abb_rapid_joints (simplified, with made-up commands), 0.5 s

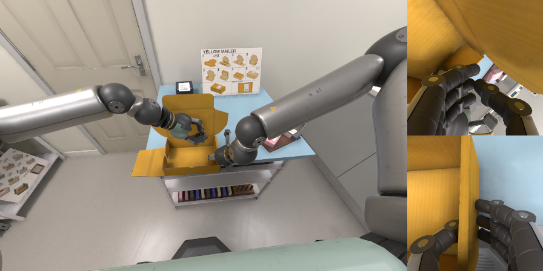R joints 117 29 -127 137 -55 -30 -81, 467 -108 34, 49 14 -86, 4 -99 -13, 5, tips 0 -15 144, 23 8 145, 0 8 145, -23 8 145. L joints 93 41 -89 118 -47 -2 -54, 519 -36 138, 23 -67 -71, 66 -43 61, 0, tips 0 7 145, 23 -3 146, 0 -7 148, -23 -4 146. Torso joints 681. Base. Head -6 47. Camera 134 -7 547, 68 -7 -73, -10 -99 0
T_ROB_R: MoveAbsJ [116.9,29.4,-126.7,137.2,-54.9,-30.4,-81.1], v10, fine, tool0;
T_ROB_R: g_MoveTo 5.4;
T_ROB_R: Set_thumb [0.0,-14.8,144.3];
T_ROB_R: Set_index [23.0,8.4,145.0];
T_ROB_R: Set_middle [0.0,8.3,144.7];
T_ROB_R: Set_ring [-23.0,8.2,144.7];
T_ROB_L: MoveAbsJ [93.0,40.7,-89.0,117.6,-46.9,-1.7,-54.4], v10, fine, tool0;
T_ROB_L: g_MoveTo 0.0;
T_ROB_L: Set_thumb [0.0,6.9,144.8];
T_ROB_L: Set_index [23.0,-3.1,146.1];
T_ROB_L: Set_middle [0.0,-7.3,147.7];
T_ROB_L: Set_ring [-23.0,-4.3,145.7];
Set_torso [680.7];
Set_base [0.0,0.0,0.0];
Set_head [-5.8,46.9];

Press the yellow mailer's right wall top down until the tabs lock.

T_ROB_R: MoveAbsJ [116.9,29.3,-126.6,137.3,-54.9,-30.5,-80.9], v10, fine, tool0;
T_ROB_R: g_MoveTo 0.0;
T_ROB_R: Set_thumb [0.0,-5.0,139.7];
T_ROB_R: Set_index [23.0,5.4,143.5];
T_ROB_R: Set_middle [0.0,5.0,143.2];
T_ROB_R: Set_ring [-23.0,4.8,143.1];
T_ROB_L: MoveAbsJ [91.6,27.2,-90.2,110.7,-46.7,-9.4,-54.1], v200, fine, tool0;
T_ROB_L: Set_thumb [0.0,3.7,143.4];
T_ROB_L: Set_index [23.0,-2.2,146.1];
T_ROB_L: Set_middle [0.0,-3.8,146.6];
T_ROB_L: Set_ring [-23.0,-4.4,145.8];
Set_base [0.0,0.2,0.0];
